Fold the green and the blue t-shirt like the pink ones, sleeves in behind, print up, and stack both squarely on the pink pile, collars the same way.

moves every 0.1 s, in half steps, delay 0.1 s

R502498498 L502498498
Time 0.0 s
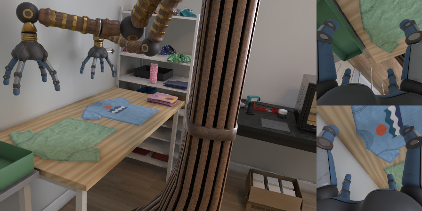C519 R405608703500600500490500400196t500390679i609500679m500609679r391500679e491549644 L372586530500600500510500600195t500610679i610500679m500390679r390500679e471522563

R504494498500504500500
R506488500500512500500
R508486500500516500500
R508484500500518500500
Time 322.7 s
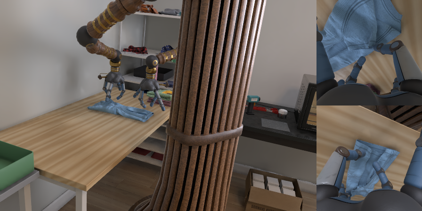C519 R494646675500600500425500434036t500472678i645500658m500528679r354500657e581540719 L434646707500600500401500516041t500530679i645500658m500470679r354500658e410540612

L498454488500486500500
L498450484500484500500
L496448476500482500500
L492446470500482500500
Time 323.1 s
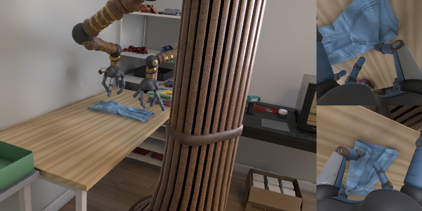C519 R494646675500600500425500434036t500472678i645500658m500528679r354500657e581540719 L433636704500600501400500503043t500532679i645500658m500468679r354500658e405537608

L490446464498484500500
L491448460498484500500e474484470
L491452460498484500500
L490458464498486500500
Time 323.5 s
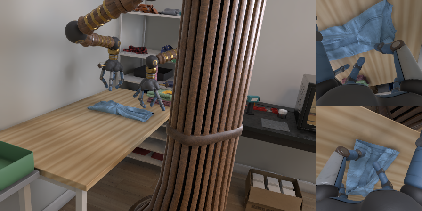C519 R494646674500600500425500434036t500472678i645500658m500528679r354500657e581540719 L430625696499600501400499490044t500532679i645500658m500468679r354500658e399535599

L492464470500490498500
L496478482500494498500
L500492494498498500500
R502500500
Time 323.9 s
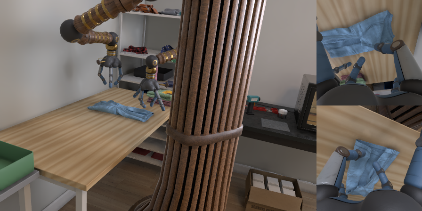C519 R494646674500600500425500434036t500472678i645500658m500528679r354500657e581540719 L429618691500600501401500484044t500532679i645500658m500468679r354500658e396534592

hold
hold
hold
R506484508500492500500t500494500m500506500 L512502492500494500500t500505500m500495500
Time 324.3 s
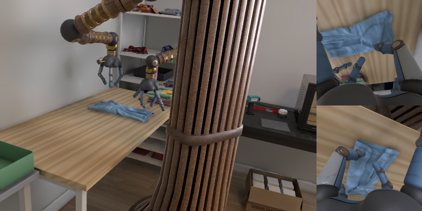C519 R494646675500600500425500434036t500472678i645500658m500528679r354500657e581540719 L429619691500600500401500484044t500532679i645500658m500468679r354500658e396533593

R510470520500484500500t500493500m500507500e502464524 L524504486500488500500m500494500
R510464528500478500500e504454528 L532504484500484500500t500505500m500495500
R512462532500476500500e506452528 L534504482500482500500t500502500
R514458536500474500500 L536506480500482500500
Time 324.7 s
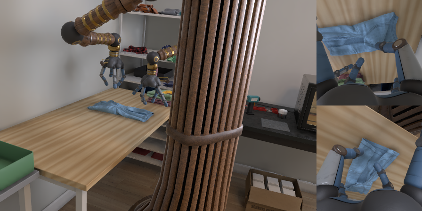C519 R495640679500600500434500425049t500466678i645500658m500534679r354500657e582534723 L434620689500600500403500474054t500537679i645500658m500463679r354500658e397536592

R514458538500472500500 L538508480500480500500
R513458542500470500500 L540508481500478500500
R515458546500470500500 L542510479500480500500
R515460550500470500500 L546510479500478500500
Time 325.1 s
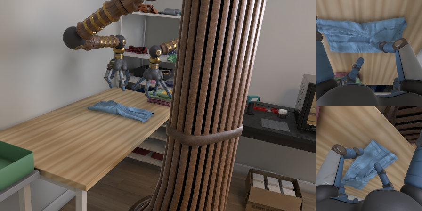C519 R498631689500600500453500412050t500466678i646500658m500535679r354500657e585522729 L442621685500600500409500459054t500537679i645500658m500463679r354500658e400541590

R513464554500468500500 L548512479500476500500
R513466556500468500500 L550514477500476500500e522526500
R513470558500470500500 L550514477500476500500
R513474560500472500500 L550516479500476500500
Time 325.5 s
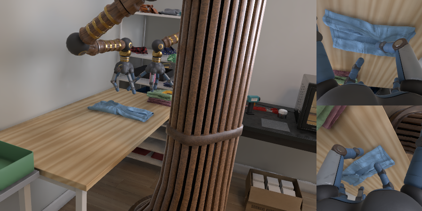C519 R501623701499600500476500403050t500466678i645500658m500535679r354500657e589510734 L453625680500600500418500443054t500537679i645500658m500463679r354500658e404548587

R511476558500472500500 L550518477498476500500
R511478554500474498500 L552518477498476500500
R511482550500476500500 L554518479500476500500
R509484546500478500500 L552518479500478500500
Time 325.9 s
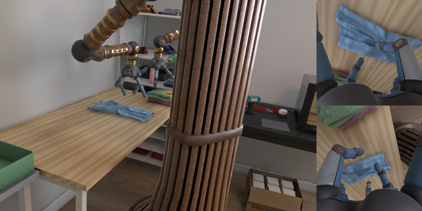C519 R503618714500600500497500400050t500466678i645500658m500535679r354500657e593500736 L464629676500600500430500428054t500537679i645500658m500463679r354500658e411555586

R508486538500482500500e502476504 L550520479500478500500
R504490522500490500500 L550520481500478500500
R502496506 L548518481500478500500
L548518481500478500500
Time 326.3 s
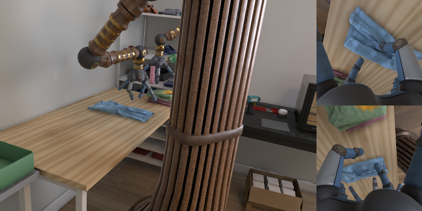C519 R505616721500600499508499400050t500466678i645500658m500535679r354500657e595495737 L475633672500600499444499417054t500537679i645500658m500463679r354500658e419563584

L544518481500480500500
L542518483500482500500
L540516485500484500500
L536514484500484500500
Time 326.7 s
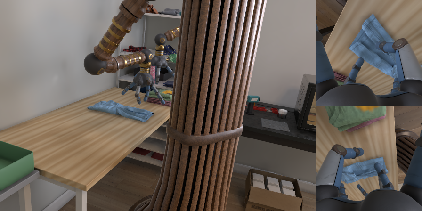C519 R505616721500600499508499400050t500466678i645500658m500535679r354500657e595495737 L485637668500600499457499409054t500537679i645500658m500463679r354500658e427569582

L530512486502486500500
L518506492
L504502496500498500500
hold
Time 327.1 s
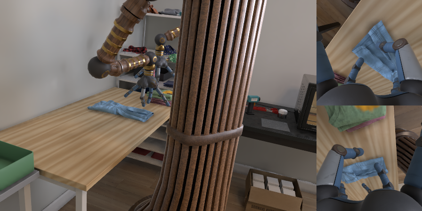C519 R505616721500600499508499400050t500466678i645500658m500535679r354500657e595495737 L490640666500600500465500406054t500537679i645500658m500463679r354500658e432572580

L500498498
hold
hold
R500498496 L500500496
hold
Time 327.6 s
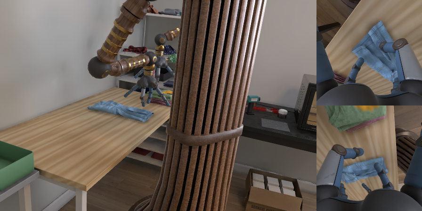C519 R505616721500600499508499400050t500466678i645500658m500535679r354500657e595495737 L490640666500600500465500406054t500537679i645500658m500463679r354500658e432572580

R498498496
hold
hold
hold
L498512498
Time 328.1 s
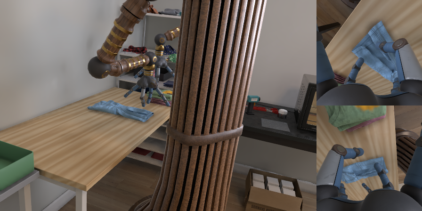C519 R504616721500600499508499400050t500466678i645500658m500535679r354500657e595495737 L490640666500600500465500406054t500537679i645500658m500463679r354500658e432572580

L496526500
L496536502
L496540502
L496542502
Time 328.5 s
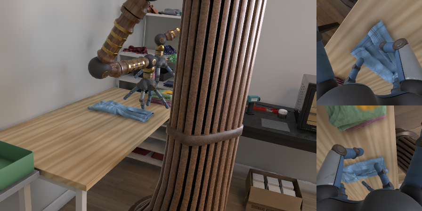C519 R505616721500600499508499400050t500466678i645500658m500535679r354500657e595495737 L490645667500600499465499406054t500537679i645500658m500463679r354500658e432573580

L496542500
L498542498
L500540498
L502534498
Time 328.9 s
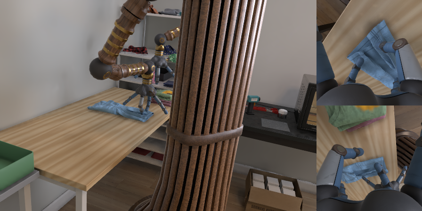C519 R505616721500600499508499400050t500466678i645500658m500535679r354500657e595495737 L489655667500600499465499406054t500537679i645500658m500463679r354500658e434574580

L500528498
L500516498
Lt500497500m500502500
Lt500495498i499500501m500507497r502500501
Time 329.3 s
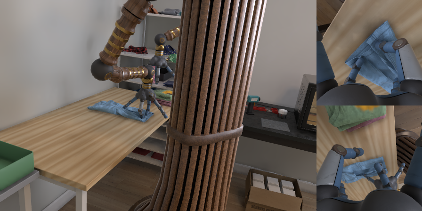C519 R505616721500600499508499400050t500466678i645500658m500535679r354500657e595495737 L489660667500600500465499406054t500537679i645500658m500464678r354500658e436575580

L500506496t500488495i494500505m500517493r507500506
Lt500482491i492500506m500527487r508500506
L500502498t500482491i492500506m500526486r508500506
Lt500487494i492500506m500518491r508500506
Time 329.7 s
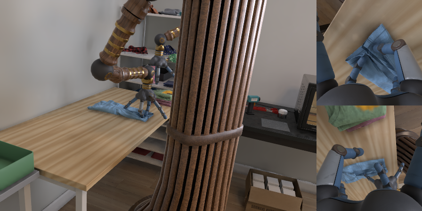C519 R504616721500600499508499400050t500466678i645500658m500535679r354500657e595495737 L489661667500600499465499406028t500526674i641500661m500478672r359500662e436575579

Lt500493498i492500505m500508497r508500505
Lt500498501i492500505m500502502r508500505
Lt500497501i492500505m500502502r508500505
Lt500496501i492500505m500502503r508500505
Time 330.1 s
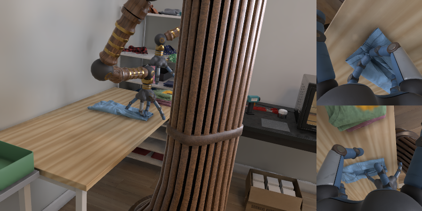C519 R505616721500600499508499400050t500466678i645500658m500535679r354500657e595495737 L489661667500600500465500406000t500514670i633500667m500494665r368500668e436575579

Lt500496501m500500504
Lt500499501i502500499m500496505r498500499
Lt500504503i513500492m500488507r487500492
Lt500509505i516500489m500484508r481500487
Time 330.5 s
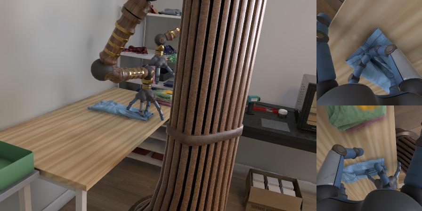C519 R505616721500600499508499400050t500466678i645500658m500535679r354500657e595495737 L489661667500600500465500406000t500513673i625500672m500493671r375500672e436575579

Lt500511506i514500490m500485507r482500487
Lt500510504i511500492m500491504
Lt500509503m500495502r495500496
Lt500509503i504500497m500496502
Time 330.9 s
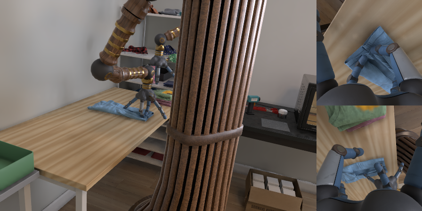C519 R505616721500600499508499400050t500466678i645500658m500535679r354500657e595495737 L489661667500600500465500406022t500520677i642500661m500478678r355500658e436575579

Lt500502502m500500501
Lt500497500i499500501m500505498r501500501
Lt500490496i495500504m500514492r505500504
Lt500485492i491500507m500521487r509500507
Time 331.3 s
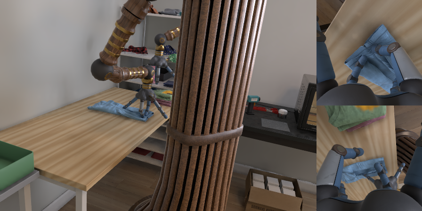C519 R505616721500600499508499400050t500466678i645500658m500535679r354500657e595495737 L489661667500600499465499406022t500521677i646500658m500479678r354500658e436575580

Lt500486492i492500507m500520488r508500507
Lt500488493i492500506m500517489r508500506
Li492500506m500514491r508500506
Lt500490494i492500506m500514491r508500506
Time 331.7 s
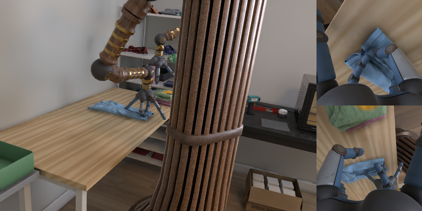C519 R504616721500600499508499400050t500466678i645500658m500535679r354500657e595495737 L489661667500600500465500406000t500511672i636500666m500493670r364500666e436575579

Lt500489494i492500505m500515491r503500502
Lt500488493i493500505m500516490
Lt500487493i497500502m500516490
Lt500486492i497500502m500517489r501500501
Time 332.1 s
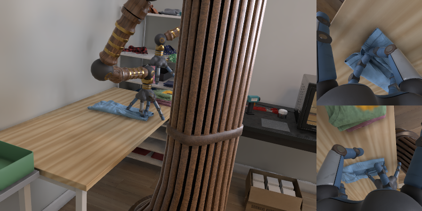C519 R505616721500600499508499400050t500466678i645500658m500535679r354500657e595495737 L489661667500600500465500406000t500511674i627500672m500494671r371500671e436575579

Li502500499m500518488r503500501
Lt500486491
Lt500486491m500519487
Lr505500503
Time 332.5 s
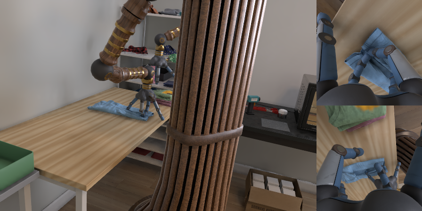C519 R505616721500600499508499400050t500466678i645500658m500535679r354500657e595495737 L489661667500600500465500406000t500511675i626500673m500493672r374500672e436575579

Lr507500504
hold
Lt500485490r503500501
Lr502500501
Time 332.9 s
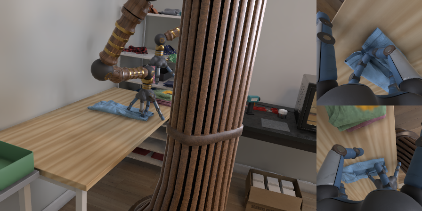C519 R505616721500600499508499400050t500466678i645500658m500535679r354500657e595495737 L489661667500600500465500406000t500511675i627500672m499494672r380500675e436575579

Lr502500500
Lr503500501
hold
Lr502500501
hold
L498500498
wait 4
L498490498
L496478500
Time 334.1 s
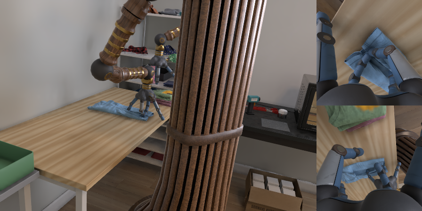C519 R505616721500600499508499400050t500466678i645500658m500535679r354500657e595495737 L489661667500600500465500406000t500511675i627500672m499494672r384500677e436575579

L494470500
L492468500
L490464502
L488462502
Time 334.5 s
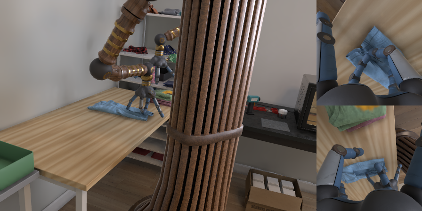C519 R505616721500600499508499400050t500466678i645500658m500535679r354500657e595495737 L488657668500600500465500406000t500511675i627500672m499494672r385500677e434574579

L486462504
L482462504
L478458506
L474456508
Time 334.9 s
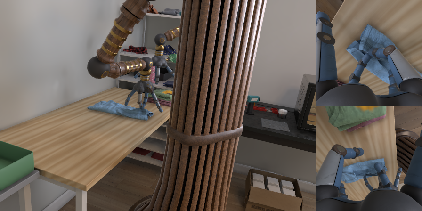C519 R505616721500600499508499400050t500466678i645500658m500535679r354500657e595495737 L485647669500600500465500406000t500511675i627500672m499494672r385500677e431572580

L470456510
L466458512
L462458514e474480514
L460458513
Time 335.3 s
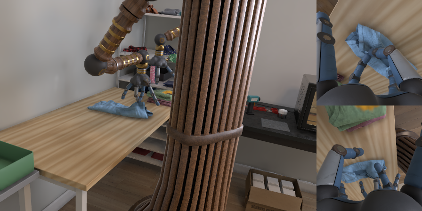C519 R504616721500600499508499400050t500466678i645500658m500535679r354500657e595495737 L478638672500600500465500406000t500511675i628500672m499494672r385500677e427569581

L458460515
L458464515
L456468515
L454470515
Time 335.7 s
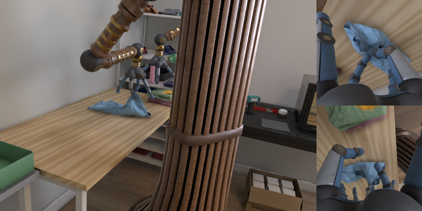C519 R504616721500600499508499400050t500466678i645500658m500535679r354500657e595495737 L469629675500600500465500406000t500511675i628500672m499494672r385500677e422565583

L452474517
L450478517
L448484519
L450488519
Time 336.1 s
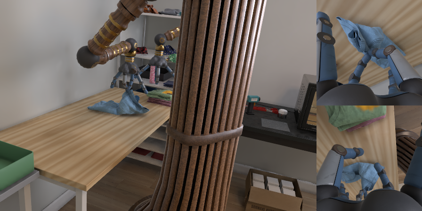C519 R504616721500600499508499400050t500466678i645500658m500535679r354500657e595495737 L458623680500600500465500406000t500511675i628500672m499494672r385500677e417561584

L448494519
L448498519
L450504517e482480512
L452508517
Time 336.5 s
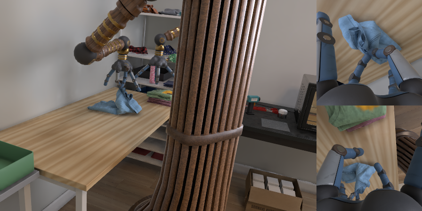C519 R504616721500600499508499400050t500466678i645500658m500535679r354500657e595495737 L446622684500600499465500406000t500511675i628500672m499494672r385500677e414558586

L456510515
L460514513
L462520514
L464522512
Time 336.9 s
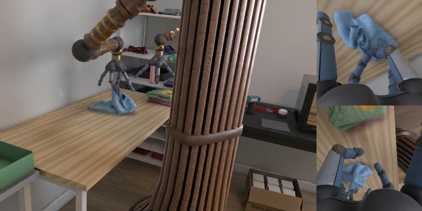C519 R504616721500600499508499400050t500466678i645500658m500535679r354500657e595495737 L437624688500600499465499406000t500511675i628500672m499494672r385500677e411555587

L466522512
L470524510
L474524508
L476522506
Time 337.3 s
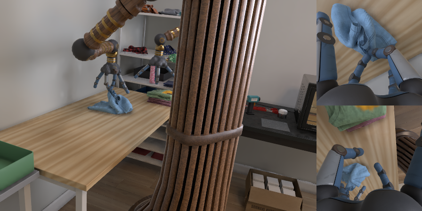C519 R504616721500600499508500400050t500466678i645500658m500535679r354500657e595495737 L428631692500600499465499406000t500511675i628500672m499494672r385500677e411554589

L478522506
L482520506
L490510502
hold
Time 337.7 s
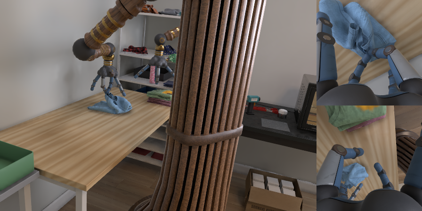C519 R504616721500600499508500400050t500466678i645500658m500535679r354500657e595495737 L423636693500600499465499406000t500511675i628500672m499494672r385500677e411554590

hold
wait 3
L502498498
hold
hold
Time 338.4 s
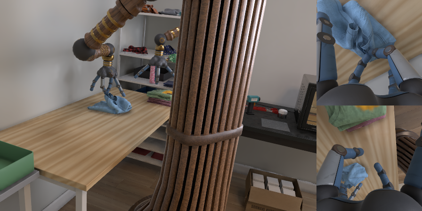C519 R504616721500600499508499400050t500466678i645500658m500535679r354500657e595495737 L423636693500600500465500406000t500511675i628500672m499494672r385500677e411554590

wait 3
L492502502
L484506506
L478508506
L476510506
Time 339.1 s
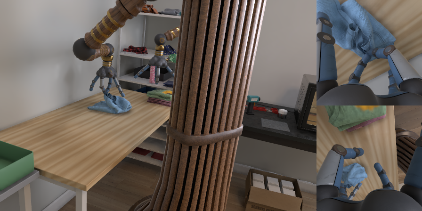C519 R504616721500600499508499400050t500466678i645500658m500535679r354500657e595495737 L421637694500600500465500406000t500511675i628500672m499494672r385500677e411554591

L476512508
L478514508e496488520
L478516506
L478516506
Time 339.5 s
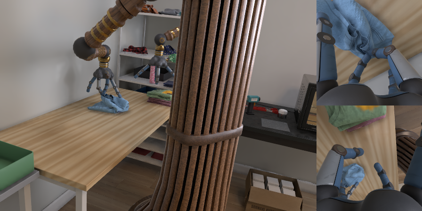C519 R504616721500600499508499400050t500466678i645500658m500535679r354500657e595495737 L416640696500600499465500406000t500511675i628500672m499494672r385500677e411552593

L480518506
L484518504
L486516504
L488514502
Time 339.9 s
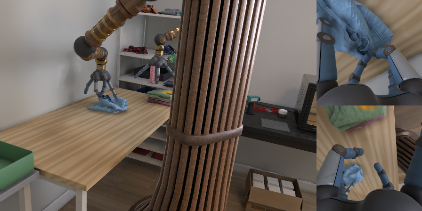C519 R504616721500600499508499400050t500466678i645500658m500535679r354500657e595495737 L412644698500600499465499406000t500511675i628500672m499494672r385500677e411552596

hold
L500500498
hold
hold
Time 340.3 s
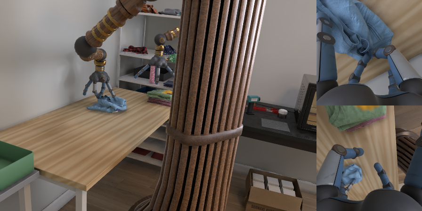C519 R504616721500600499508499400050t500466678i645500658m500535679r354500657e595495737 L410647699500600500465500406000t500511675i628500672m499494672r385500677e412552597

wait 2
Lt500487492i504500498m501516489r497500499
Lt500495497i510500493m501505497r485500492
Lt500507503i516500488m501489505r483500491
Lt500511504m501484507r474500482
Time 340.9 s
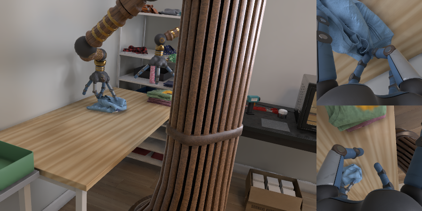C519 R504616721500600499508499400050t500466678i645500658m500535679r354500657e595495737 L410647698500600500465500406000t500511675i633500668m500494672r377500674e412552596

Lt500513504i510500491m500482507r484500489
Lt500507502i505500496m500490504r487500490
Lt500502500i505500496r494500495
Lt500499500
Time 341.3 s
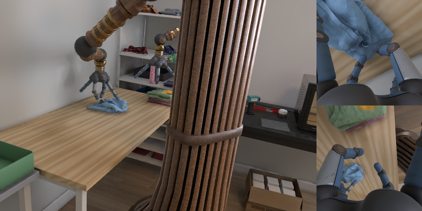C519 R504616721500600499508499400050t500466678i645500658m500535679r354500657e595495737 L410647698500600500465500406025t500523679i643500661m500478679r356500659e412552596

Lt500502500i502500498m500498500
Lt500502500i502500498
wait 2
Lt500503500m500497500
hold
